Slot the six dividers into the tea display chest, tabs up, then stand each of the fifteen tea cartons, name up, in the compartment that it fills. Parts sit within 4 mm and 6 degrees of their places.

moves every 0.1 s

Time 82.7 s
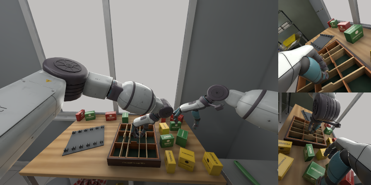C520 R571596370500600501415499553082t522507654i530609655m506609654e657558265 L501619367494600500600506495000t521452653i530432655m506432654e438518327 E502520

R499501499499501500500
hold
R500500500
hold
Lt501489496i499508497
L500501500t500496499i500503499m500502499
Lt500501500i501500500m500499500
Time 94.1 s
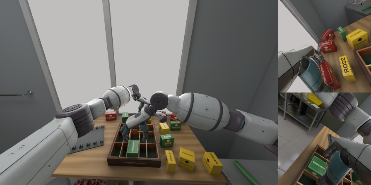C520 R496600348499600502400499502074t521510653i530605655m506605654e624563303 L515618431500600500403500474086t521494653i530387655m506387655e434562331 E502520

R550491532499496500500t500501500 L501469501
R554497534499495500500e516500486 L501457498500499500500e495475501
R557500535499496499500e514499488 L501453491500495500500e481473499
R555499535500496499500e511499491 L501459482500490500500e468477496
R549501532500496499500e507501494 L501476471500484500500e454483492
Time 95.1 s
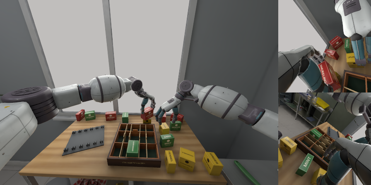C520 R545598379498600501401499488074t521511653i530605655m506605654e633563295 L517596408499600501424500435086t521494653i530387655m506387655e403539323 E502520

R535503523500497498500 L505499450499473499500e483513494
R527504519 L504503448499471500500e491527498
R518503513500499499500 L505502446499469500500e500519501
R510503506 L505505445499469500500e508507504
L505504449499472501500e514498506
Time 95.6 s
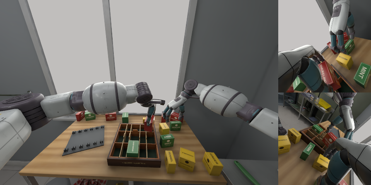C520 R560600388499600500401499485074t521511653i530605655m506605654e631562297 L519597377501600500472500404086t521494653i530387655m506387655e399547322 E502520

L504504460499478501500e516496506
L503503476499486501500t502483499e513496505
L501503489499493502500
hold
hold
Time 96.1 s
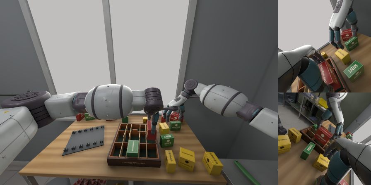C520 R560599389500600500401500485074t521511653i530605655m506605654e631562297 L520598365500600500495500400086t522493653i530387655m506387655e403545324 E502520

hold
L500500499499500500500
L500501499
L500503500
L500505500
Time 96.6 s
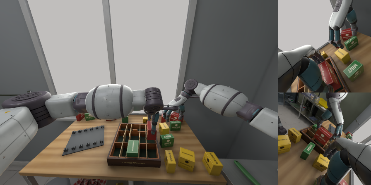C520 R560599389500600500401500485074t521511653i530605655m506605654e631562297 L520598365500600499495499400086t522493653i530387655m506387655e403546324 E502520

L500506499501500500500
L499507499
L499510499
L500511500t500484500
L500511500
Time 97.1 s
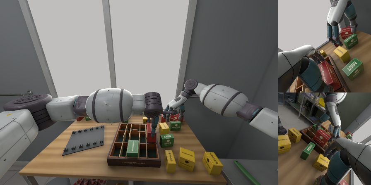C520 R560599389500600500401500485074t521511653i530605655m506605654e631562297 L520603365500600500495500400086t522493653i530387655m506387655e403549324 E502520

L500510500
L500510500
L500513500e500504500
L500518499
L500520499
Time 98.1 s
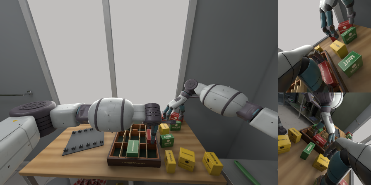C520 R560599389500600500401500485074t521511653i530605655m506605654e631562297 L520615365500600500495500400086t522494653i530387655m506387655e403555324 E502520

R487500501 L500501500t500495500i500503500m500502500
R474501501 Lt500501500i500499500m500499500
R465503501
R469513501e488505509 Li500499500m500499500
R480522501e493508504 L500498500t500501500
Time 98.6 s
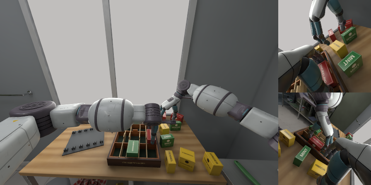C520 R548602389500600500401500485074t521511653i530605655m506605654e626564301 L520615365500600500495500400090t522496653i530385655m506385655e403555324 E502520

R492523500e498509500 L500493500t500502500i500498500m500498500
R498517499 L500487501t500508500i500494500m500493500
R500508500 L495478503t500509500i500491500m500493500
L486475507500499500500t500506500i500495500m500496500e490484496
L470482515500498500500m500501500e477487490
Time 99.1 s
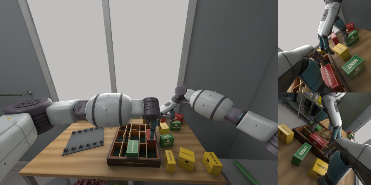C520 R545609389500600500401500485074t521511653i530605655m506605654e625567301 L518609366500600500495500400106t522504653i530377655m506379655e400551323 E502520

L456494523500497500500i500502500m500501500e467496485
L447500528500496500500t500499500i500502500m500501500e463501482
L443501530499495500500i500502500e462501480
L442499531500495500500e462500478
L441500531500495500500e466500478
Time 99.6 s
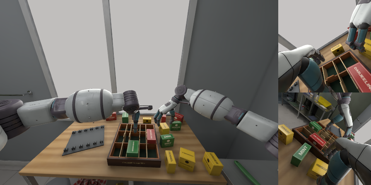C520 R545609389500600500401500485074t521511653i530605655m506605654e625567301 L490606381500600499503499400104t522504653i530380655m506379655e382550313 E502520

L441501531500495500500e468501478
L441500531500495500500e471501479
L441501531500495500500e475501481
R500500500 L442500531500495500500e479501483
L442499531501495500500e483501485
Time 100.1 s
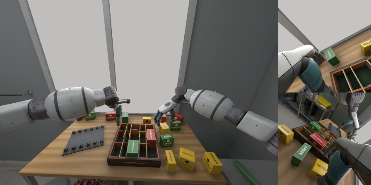C520 R545609389500600500401500485074t521511653i530605655m506605654e625567301 L459606397500600498512498401104t522504653i530380655m506379655e368550303 E502520

L442500530501495500500e485501486
L441500531501495500500e487500488
L441501531500495500500e489501490
L441501531500495500500e492501493
L442499531501495500500e494501494
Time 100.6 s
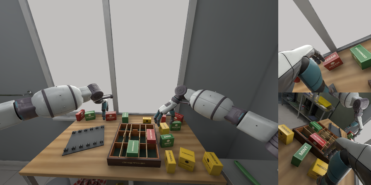C520 R545609389500600500401500485074t521511653i530605655m506605654e625567301 L428606414500600498521498402104t522504653i530380655m506379655e361551297 E502520

L442499531501495501500e497501496
L442500530501495501500e500501500
L443500530501495500500e503501504
L444502529501495500500e505502506
L453503526501496501500e507502507
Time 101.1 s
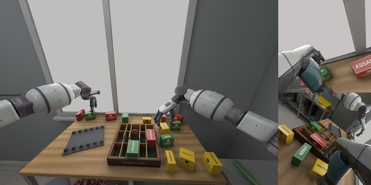C520 R545609389500600500401500485074t521511653i530605655m506605654e625567301 L397606430501600498529498404104t522504653i530380655m506379655e362551298 E502520

L465508519501497501500e507504507
L481512511
L492512505
L498509501
hold
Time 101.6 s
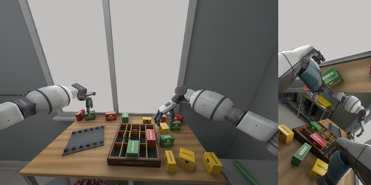C520 R545610389500600500401500485074t521511653i530605655m506605654e625567301 L386611436500600498532498405104t522504653i530380655m506379655e364554300 E502520

hold
hold
R500503500t500502500i500499500m500498500
R500507499t500505500i500495500m500495500
R500513499t500508500i500492500m500492500
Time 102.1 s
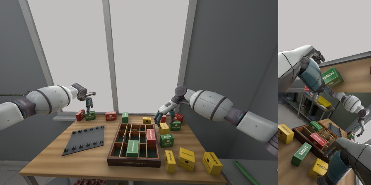C520 R545611389500600500401500485070t522513653i530603655m506603655e625568301 L386611436500600499532499405104t522504653i530380655m506379655e364554300 E502520

R500517500501500501500t500510500i500490500m500490500
R500515500t500511500i500489500m500489500
R501509500t500510500i500494500m500494500
Rt500497500i500495500m500499500
Rt500502499i500496499m500498499
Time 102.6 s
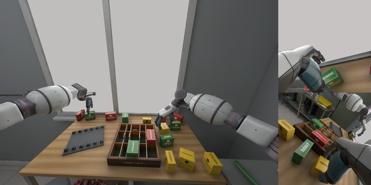C520 R545616389499600501401499485049t522522654i530592655m506593655e625571301 L386611436500600499532499405104t522504653i530380655m506379655e364554300 E502520

R500502500t501509498i500493498m500496498
Rt501517497i500491498m500495499
R501496500
R500489500t501516497i500490498m500494499
R496476500500501500500t501516498
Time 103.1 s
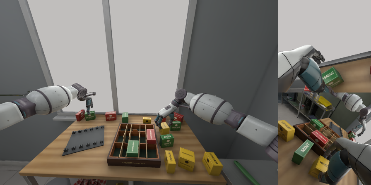C520 R546615389499600501401499485046t522524653i530590654m506591654e625570300 L386611436500600499532499405104t522504653i530380655m506379655e364554300 E502520

R489464499500502500500e498481506
R476455499500505499500 L500500499
R464456499500507499500
R454465499500509500500
R453478498500510500500e486488511
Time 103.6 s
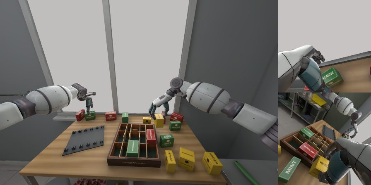C520 R531594389500600501400500495046t522524653i530590654m506591654e621561305 L387611436500600499532499405104t522504653i530380655m506379655e364554300 E502520

R461491499500508501500e489493508
R474500499500506501500e492498506
R487505499e496502503
R495503500
hold
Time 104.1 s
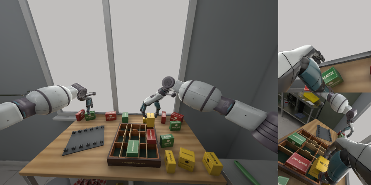C520 R519593388500600500400500504046t522524653i530590654m506591654e617559308 L386611436500600499532499405104t522504653i530380655m506379655e364554300 E502520

hold
hold
R500502500501500500500 Lt499495500i500502500m500503500
R500504499 Lt499492500i500506500m500507500
R500505499502501500500 Lt500489500i500508500m500509500
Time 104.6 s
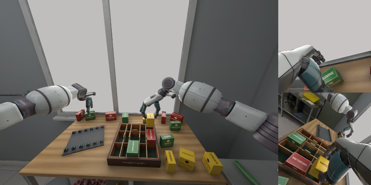C520 R519594388500600502400500504046t522524653i530590654m506591654e618560308 L386611436500600499532499405093t521498653i530384655m506385655e364554300 E502520

R500505499 Lt500489500i500509500m500510500
R500508500501500500500 Lt500489500i500510500m500511500
R500512500 Lt500495500i500510500m500505500
R500515500 Lt500496500i500503500m500505500
R500514500 Li500503500m500504500
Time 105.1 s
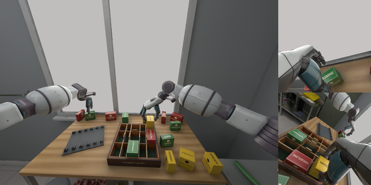C520 R519600388500600503400500504046t522524653i530590654m506591654e619563307 L386611436500600499532499405070t521486653i530396655m506396655e364554300 E502520

R500512500 Li500501500m500501500
R500510500 Lt500493500i500505500m500502500
R500510500 Lt500499500i500501500m500501500
R500511500e501503499 Lt500501500
R500516500e501505498
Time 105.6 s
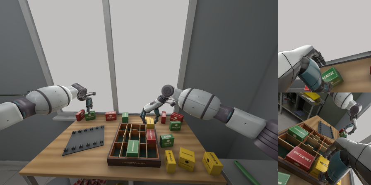C520 R519606388500600503400500504046t522524653i530590654m506591654e619566306 L386611436500600499532499405065t521484653i530399655m506399655e364554300 E502520

R500520500e501508498 Lt500502500
R500519499e501508498
R500514499 L500501500
R500505500
hold
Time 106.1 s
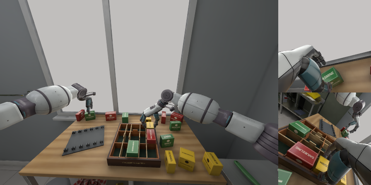C520 R519613388500600503400500504046t522524653i530590654m506591654e619569306 L386611436500600499532499405066t521485653i530399655m506399655e364554300 E502520

R500500500
hold
Rt501512498i499492499m500495499 Lt500498500i500502500m500502500
R500501500t500504500i500497500m500498500 L501503499t500495500i500505500m500506500
Rt500499500i500501500m500501500 L501506498t500491500i500508500m500509500
L501512497t500489500i500510500m500510500
R500500500i500501500m500501500 L500517498t500490500i500511500m500510500
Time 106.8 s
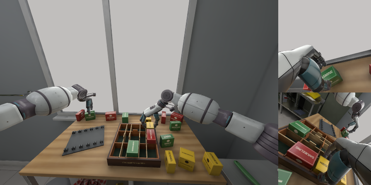C520 R519614388500600503400499504050t521521653i530592654m506592654e619569306 L387614435500600499532499405049t521477653i530407655m506408655e364555299 E502520

Rt500499500i500501500m500501500 L500516499t500491500i500506500m500506500
R500498500t500497500i500503500m500503500 L500509500500499500500t500502500m499500500
R500492500t500494500i500507500m500507500 L500504500t500497499i500505499m500502499
R501486500t500491500i500510500m500509500 L500503500t501490498i500509498m500504499
R507479502t500491500i500511500m500511500 Lt502484497i500511497m500506498
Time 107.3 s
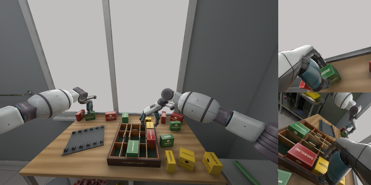C520 R519610388500600503400500504063t521516653i530599654m506599655e619568306 L387618435500600499533499406040t521473653i530413655m506412655e364557299 E502520

R517477504500499500500t500490500i500511500m500511500 L500500500
R534484507499498500500t500490500i500511500m500511500e511491493 L500495500t501484497i500511498m500506499
R549495511499498500500t500489500i500511500m500510500e515496489 L501487499500501500500
R560500514499497500500t500490500i500509500m500509500e516498488 L505472496500503500500e496486496
R565501514499497500500e514498489 L510459490500506500500e492482493
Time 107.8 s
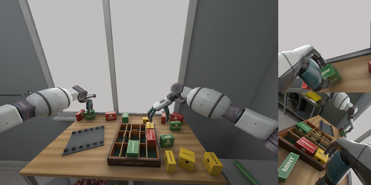C520 R535604392499600503400499502094t521501653i530616655m506615655e625565302 L387615434500600499532499405039t521473653i530414655m506413655e363554298 E502520

R566499513499497500500e511497491 L520451479500513500500e484482486
R563500512499497500500e508497494 L529454467499520500500e480485479
R552504511499497499500e504498497 L536467458499525499500e477491475
R539508509e501499499 L541480454499529499500e477497475
R522513506 L542493451499530499500e479502474
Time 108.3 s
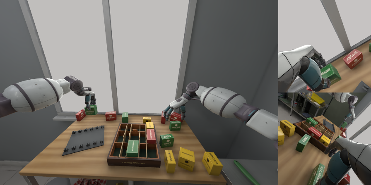C520 R568606399498600501400498496102t521496653i530619655m506619655e629564299 L403594417499600500494499400039t521473653i530414655m506414655e352548288 E502520

R509512503 L543497452499530499500e484503479
R502509500 L543500451498530499500e487504482
R501502500 L544499451498531498500e490504486
L544501450498531498500e493505490
L544500451498530499500e496504494
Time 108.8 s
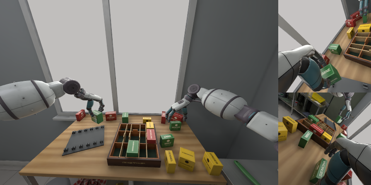C520 R571609399499600501400499496102t521496653i530619655m506619655e629565298 L426592391499600500443499418039t521473653i530414655m506414655e346550278 E502520

R500499501500499500500 L544499451498530499500e498503497
L544500451498531499500e500504500
L544500451499531499500e502504503
L545500451498530499500e505504508
L545500451498530499500e508505512
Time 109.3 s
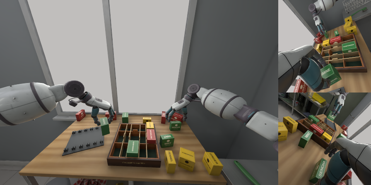C520 R571609399499600501400499495102t521496653i530619655m506619655e629565299 L449592364499600501408499460039t521473653i530414655m506414655e346551278 E502520

R500500500 L544500453498530499500e510504515
L538501458498527499500
L532505465498522499500
L521513477499514499500
L511523487499507500500
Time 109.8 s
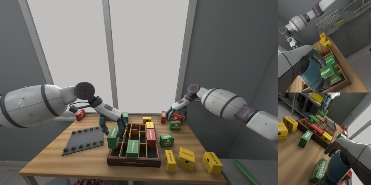C520 R571609399499600501400499495102t521496653i530619655m506619655e629565299 L467594344500600501400500502039t521473653i530414655m506414655e350554284 E502520

L504523495499503500500
L501516499
L500507500
hold
Lt502483497
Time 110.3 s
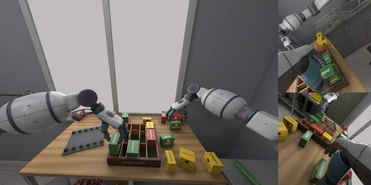C520 R571609399499600501400499495102t521496653i530619655m506619655e629565299 L468601343500600500400500504039t521473653i530414655m506414655e350557284 E502520

hold
hold
L500502501e499497499
L501503501501500499500
L501503500
L501505499
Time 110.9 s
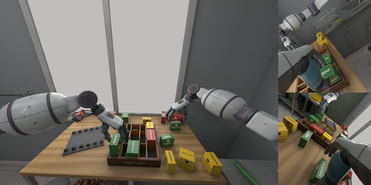C520 R571609399499600501400499495102t521496653i530619655m506619655e629565299 L468603343500600501400500504038t521473653i530414655m506413655e350557284 E502520

L501506500
L501508500
L500509500
L500511500
L500516500
